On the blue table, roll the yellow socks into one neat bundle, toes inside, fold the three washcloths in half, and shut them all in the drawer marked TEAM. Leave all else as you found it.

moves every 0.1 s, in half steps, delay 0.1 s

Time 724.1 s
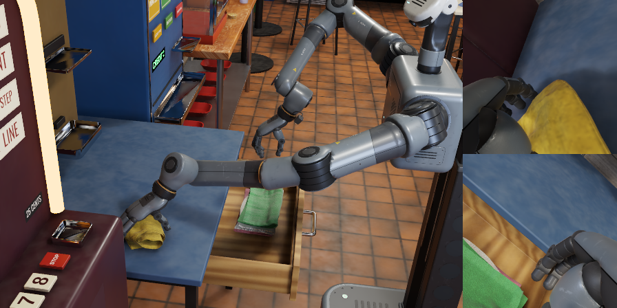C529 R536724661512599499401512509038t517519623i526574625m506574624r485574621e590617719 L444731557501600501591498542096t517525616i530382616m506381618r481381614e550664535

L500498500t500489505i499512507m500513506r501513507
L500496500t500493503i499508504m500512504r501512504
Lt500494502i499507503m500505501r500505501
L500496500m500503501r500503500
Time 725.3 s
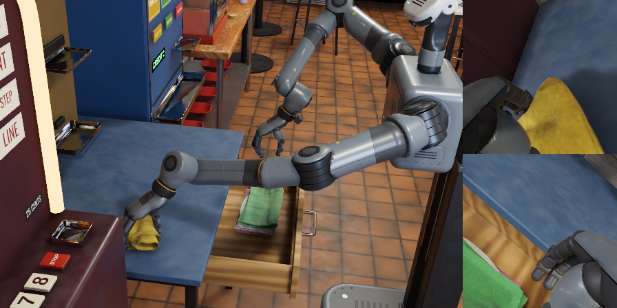C529 R536724661512599499401512509038t517519623i526574625m506574624r485574621e590617719 L444730557501600501591498542067t517489626i528407627m506402625r483403621e550664534

Lt500507499i500497499m500499500r500502500
Lt500510498i501494498m500498499
Lt500509499i501493498r500502500
Lt500507499i501493498
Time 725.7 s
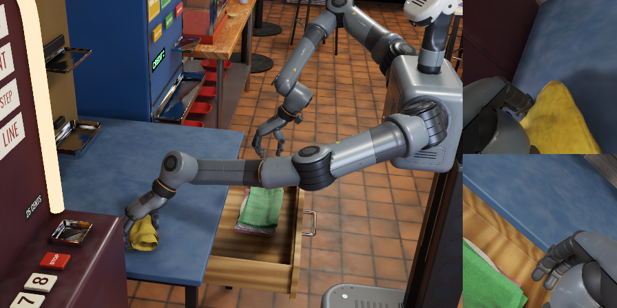C529 R536724661512599499401512509038t517519623i526574625m506574624r485574621e590617719 L444730557501600501591498542069t517491625i527410628m506402625r483404621e550664534

L500498500i501495498r500502500
Lt500503499i501495498
Lt500503500i501495498
Lt500502500i501495498
Lt500502500i501495498
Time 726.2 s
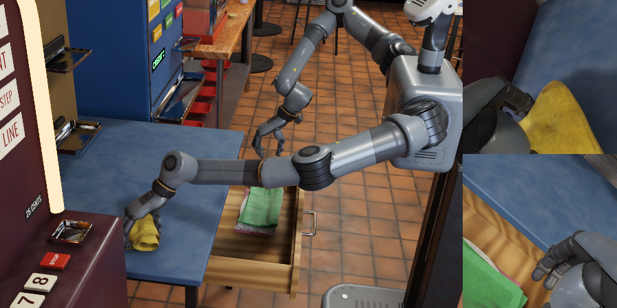C529 R536724661512599499401512509038t517519623i526574625m506574624r485574621e590617719 L444730557501600501591498542079t517500624i528407627m506401625r483406621e550664534

Li501495498
Li501495498
Li501495498
Li501495498m500499500
hold
Lt500497500i500498498m500501500
Lt501486500i500504499m500504500
Lt501473499i499513500m500508500
Lt502466497i499517500m500511500r500501500
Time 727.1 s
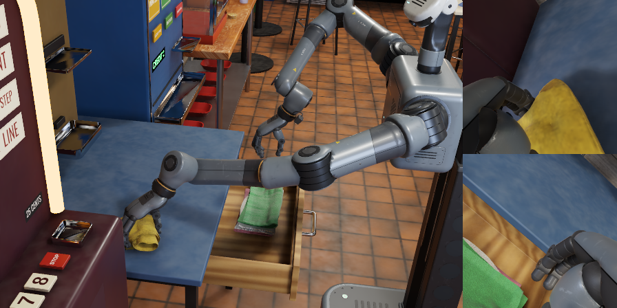C529 R536724661512599499401512509038t517519623i526574625m506574624r485574621e590617719 L444730557501600501591498542071t517493624i528408626m506403624r483406621e550664534

Lt502471494i499518498m500513499r501506500
Lt502476492i499519496m500516498r501511500
Lt501485495i499517496m500518499r501515500
Lt500498500i499508499m500512500r502517500
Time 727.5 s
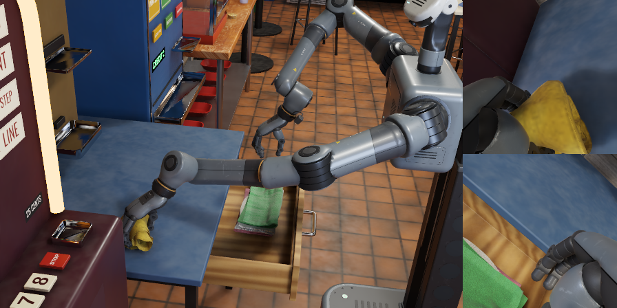C529 R536724661512599499401512509038t517519623i526574625m506574624r485574621e590617719 L444730557501600501591498542021t518462619i526428624m506420623r484414621e550664534

Lt500504502i500504500r501514500
Lt500504502r501511500
Lt499504501i500502500
Lt499503501i500501500r500504500
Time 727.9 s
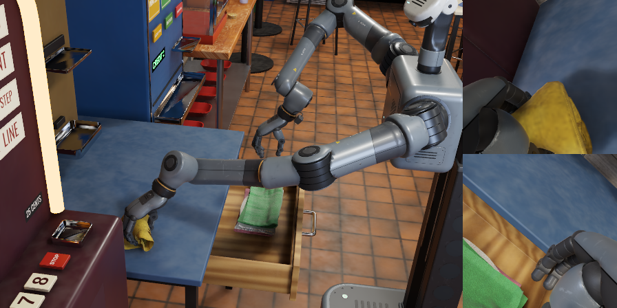C529 R536724661512599499401512509038t517519623i526574625m506574624r485574621e590617719 L444730557501600501591498542021t518467622i526430624m506428624r485431621e550664534

Lt499503501m500501501
Lt500502501r500502500
Li500500501
Lt500501500r500502500
Li500501500
Lm500501500r500502500
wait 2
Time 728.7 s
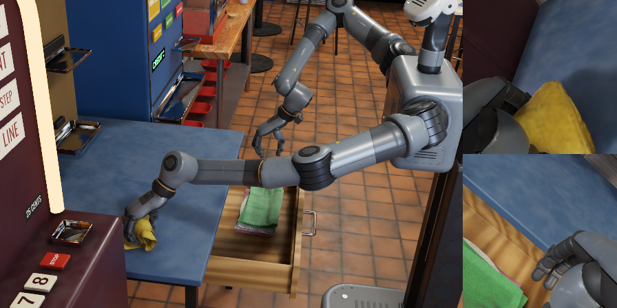C529 R536724661512599499401512509038t517519623i526574625m506574624r485574621e590617719 L444730557501600501591498542026t517473623i526431625m506430625r486435621e550664534

L500498500
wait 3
L500496500
L500492500
L500486500
L502482500
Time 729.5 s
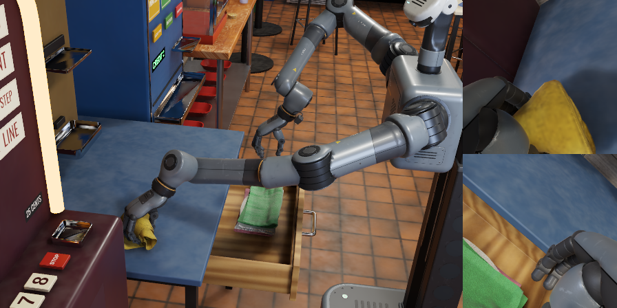C529 R536724661512599499401512509038t517519623i526574625m506574624r485574621e590617719 L444729557501600501591498542026t517473623i526431625m506430625r486435621e550663534

L502480500
L500478500
L500478500
L500480500
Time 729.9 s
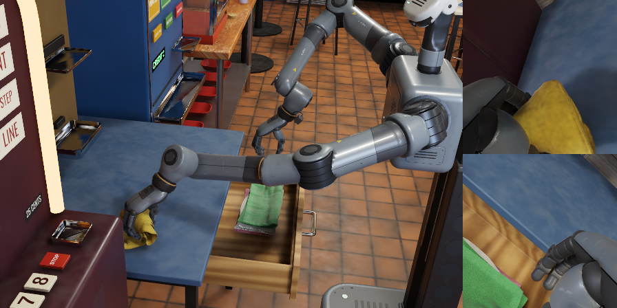C529 R536724661512599499401512509038t517519623i526574625m506574624r485574621e590617719 L444724557501600500591499542026t517473623i526431625m506430625r486435621e550661532

L500484500
L500488500
hold
hold
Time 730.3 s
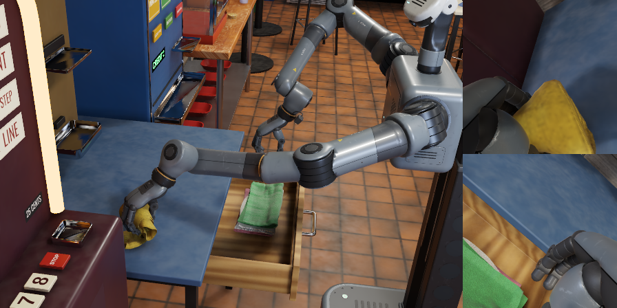C529 R536724661512599499401512509038t517519623i526574625m506574624r485574621e590617719 L444721557501600501591499542026t517473623i526431625m506430625r486435621e550660531

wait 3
L504490501
L511480502
L517470503
L521464507500502502500
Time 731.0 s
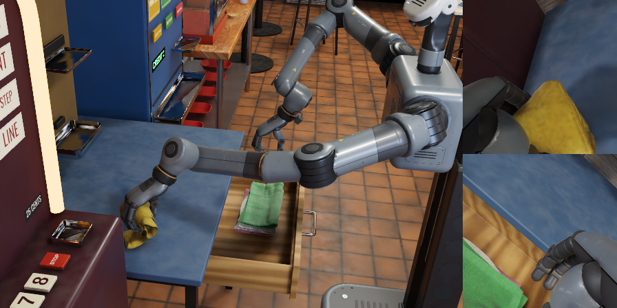C529 R536724661512599499401513509038t517519623i526574625m506574624r485574621e590617719 L445719557501600500591499542026t517473623i526431625m506430625r486435621e551659528

L526460508e512476464
L532462507498502502500
L534470509
L536480510
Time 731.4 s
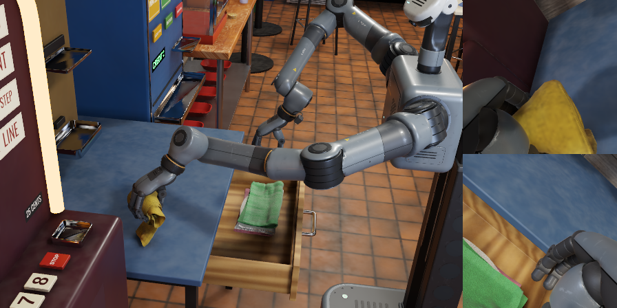C529 R536724661512599499401513509038t517519623i526574625m506574624r485574621e590617719 L450711558499600500591501541026t517473623i526431625m506430625r486435621e553655522

L538488512500502500500
L542494511500504500500
L546496511500504500500
L547494513500504500500
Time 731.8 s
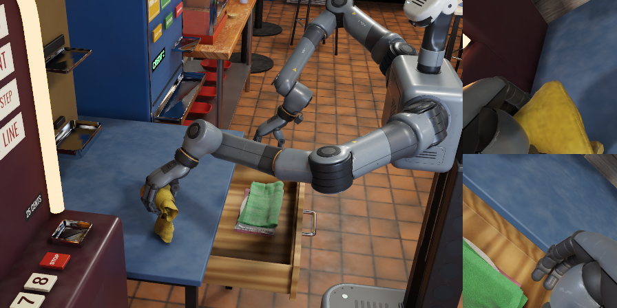C529 R536724661512599499401513509038t517519623i526574625m506574624r485574621e590617719 L460708561498600499592502539026t517473623i526431625m506430625r486435621e558654514

L549496513500504500500
L551496514500504500500
L553498514500504500500e518486475
L553498514500504500500e519490477
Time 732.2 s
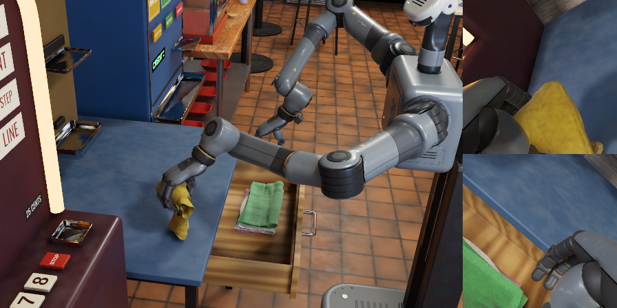C529 R536724661512599499401513509038t517519623i526574625m506574624r485574621e590617719 L469707563497600499593503537026t517473623i526431625m506430625r486435621e561653509

L553498514500504498500e519494479
L553498514500504498500e517494481
L553500514500504500500e517490481
L551500514500504500500e519494481
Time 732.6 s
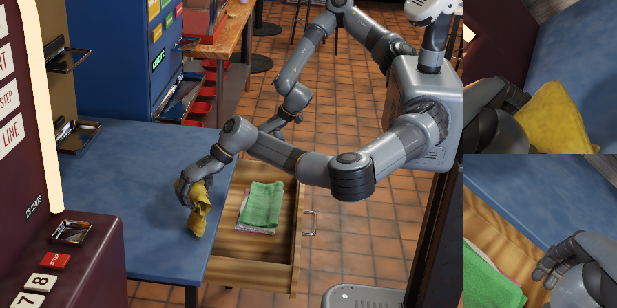C529 R536724661512599499401513509038t517519623i526574625m506574624r485574621e591617719 L482706566497600499594503534026t517473623i526431625m506430625r486435621e567651503

L551500516500504500500e516498485
L551504516500504498500e516498485
L553508516500504498500e514500488
L555508516500506500500e514496488
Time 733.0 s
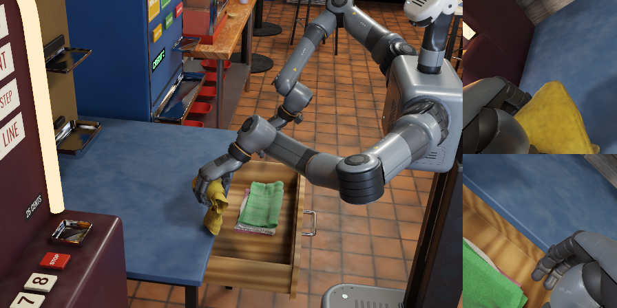C529 R536724661512599499401513509038t517519623i526574625m506574624r485574621e590617719 L494707569497600499595503531026t517473623i526431625m506430625r486435621e570650500

L555510516500506500500
L553514516500504498500
L549516514500504498500
L543518513500506500500
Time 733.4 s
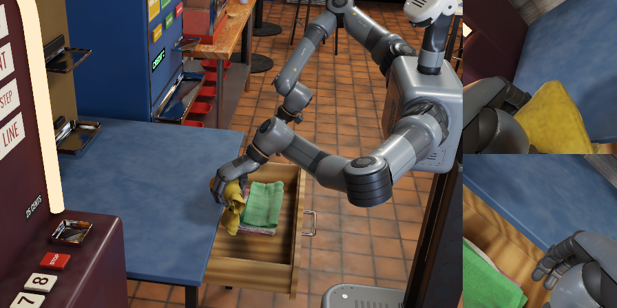C529 R536724661512599499401512509038t517519623i526574625m506574624r485574621e591617719 L506709573497600499596504527026t517473623i526431625m506430625r486435621e573651498

L534520511
L528522510500504498500
L524528508
L521534507502502498500
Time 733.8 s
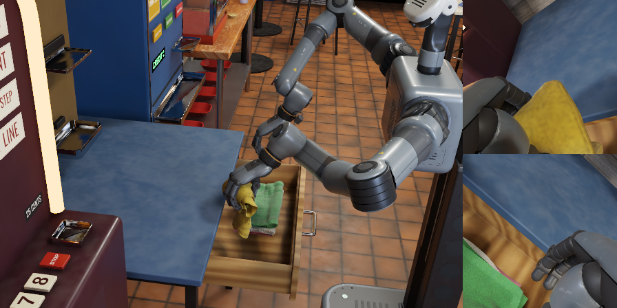C529 R536724661512599499401512509038t517519623i526574625m506574624r485574621e591617719 L513714575497600499597503524026t517473623i526431625m506430625r486435621e574653497

L519544505502502498500
L515550506
L513552504
L509548503500502498500e499520506
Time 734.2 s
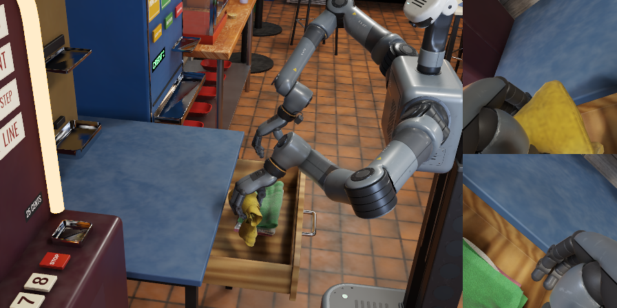C529 R536724661512599499401512509038t517519623i526574625m506574624r485574621e591617719 L516723576498600500597502523026t517473623i526431625m506430625r486435621e575659498

L504540499e499512504
L502528500
L502516500
hold
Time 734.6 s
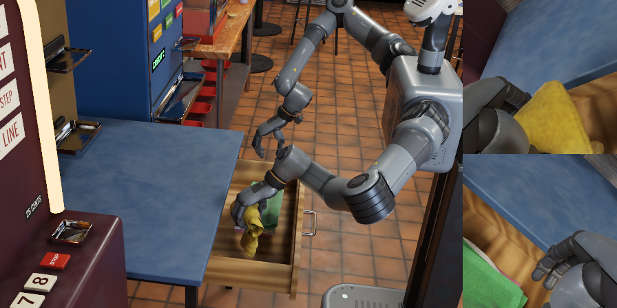C529 R536724661512599499401512509038t517519623i526574625m506574624r485574621e591617719 L517731576499600500597501523026t517473623i526431625m506430625r486435621e574661498

hold
hold
hold
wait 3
L496500503499504504500
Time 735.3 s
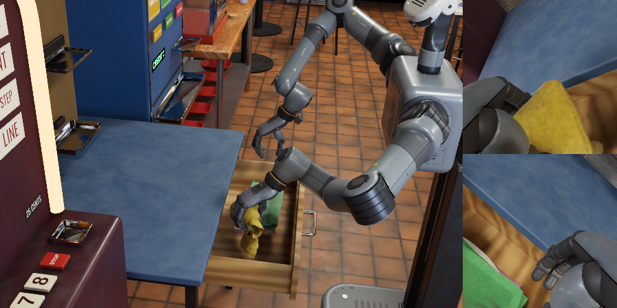C529 R536724661512599499401512509038t517519623i526574625m506574624r485574621e591617719 L517731576499600500597501523026t517473623i526431625m506430625r486435621e574661499

L495500505499506506500
L491502506499510508500
L489504506498514512500
L487506506496516515500
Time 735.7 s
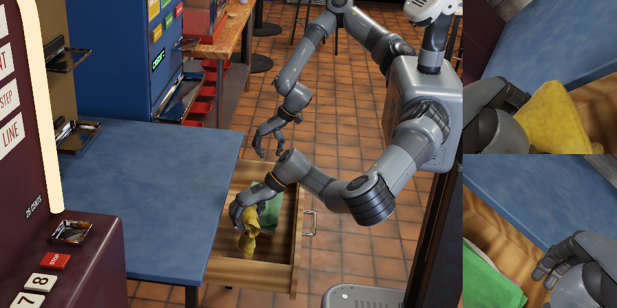C529 R536724661512599499401512509038t517519623i526574625m506574624r485574621e591617719 L515731577493600499598507517026t517473623i526431625m506430625r486435621e575662499

L487508508499516516500
L489512508499516516500
L491514507499516516500
L491516506501514516500
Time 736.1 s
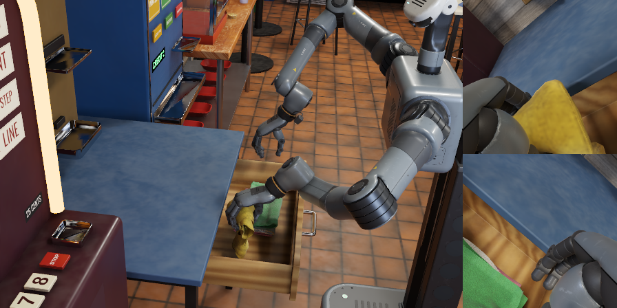C529 R536724661512599499401512509038t517519623i526574625m506574624r485574621e591617719 L512734579480598499598520504026t517473623i526431625m506430625r486435621e576664498

L493516505500512514500
L496514503500510510500
L496512503499506506500
L500508500
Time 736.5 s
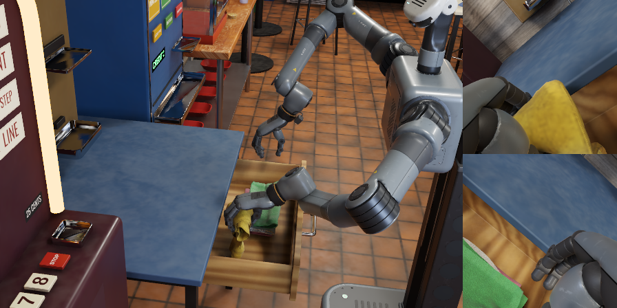C529 R536724661512599499401512509038t517519623i526574625m506574624r485574621e591617719 L510737580472596500596528497026t517473623i526431625m506430625r486435621e577667498

L504508499502502500500
L506508499502500498500
L508510499
L512512500499500496500e496498503
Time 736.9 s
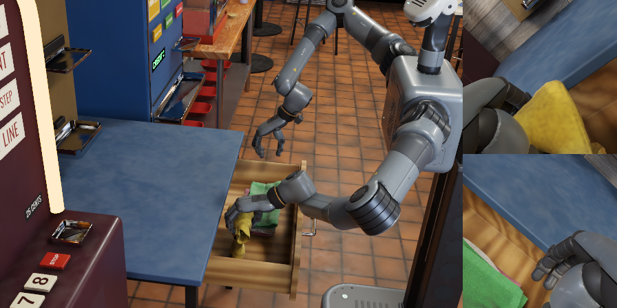C529 R536724661512599499401512509038t517519623i526574625m506574624r485574621e591617719 L511738580472596501596528497026t517473623i526431625m506430625r486435621e578667498

L514514500499500494500
L514512500499500494500
L516512499499500494500
L516512499501500494500
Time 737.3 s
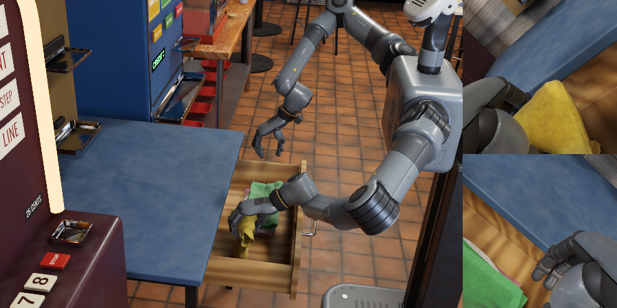C529 R536724661512599499401512509038t517519623i526574625m506574624r485574621e591617719 L515742580476597501597524497026t517473623i526431625m506430625r486435621e578667498

L516510499501500494500
L516510499499500494500
L516510499499500494500
L516512499501500494500
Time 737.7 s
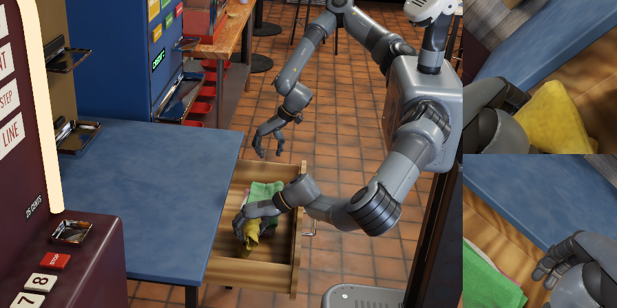C529 R536724661512599499401512509038t517519623i526574625m506574624r485574621e591617719 L518744580480598501598520497026t517473623i526431625m506430625r486435621e578668498

L516514499501500492500
L514514498499500492500
L514514500499500492500
L514514500499500492500
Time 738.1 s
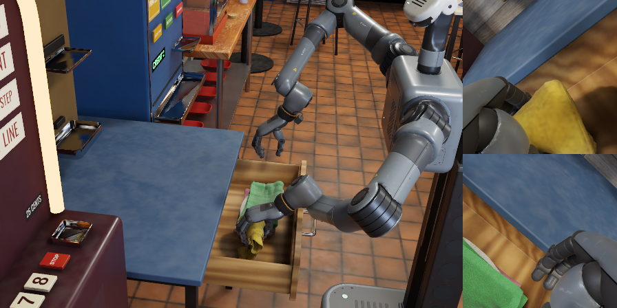C529 R536724661512599499401512509038t517519623i526574625m506574624r485574621e591617719 L521747580486599500599514497026t517473623i526431625m506430625r486435621e579668498

L512514500501500492500
L512514498501500492500
L512514498499500492500
L512516500499500492500
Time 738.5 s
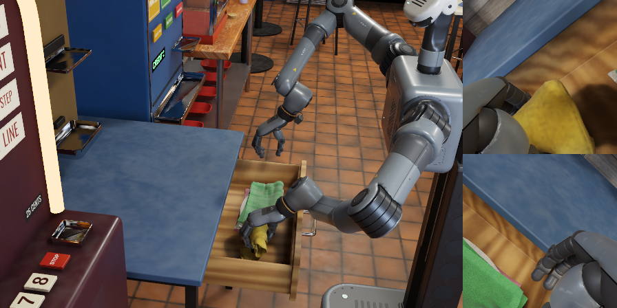C529 R536724661512599499401512509038t517519623i526574625m506574624r485574621e591617719 L525750579493600500600507496026t517473623i526431625m506430625r486435621e579669498

L510516500501500492500
L508514501501500492500
L508512499499500494500
L506508499499500496500
